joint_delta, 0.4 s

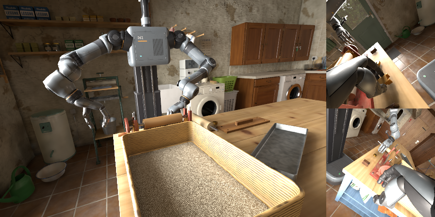R joints 12 66 -22 91 104 -76 -86, 467 -373 932, 1 0 -100, -3 100 0, 34, tips 17 22 124, 26 72 125, 6 72 125, -15 72 121. L joints 22 48 -66 111 65 -40 -39, 369 34 829, 0 -7 -100, 1 100 -7, 19, tips 16 -29 123, 25 -64 125, 6 -65 125, -13 -57 120. Torso joints 797. Base. Camera 1149 -296 1163, -91 31 -28, 34 94 -6

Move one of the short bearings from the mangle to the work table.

R500500500500500500500501t500500500i501500500r500500500 L498496497491500505494485t502482494i499511497m500506498r500500500 B500500500
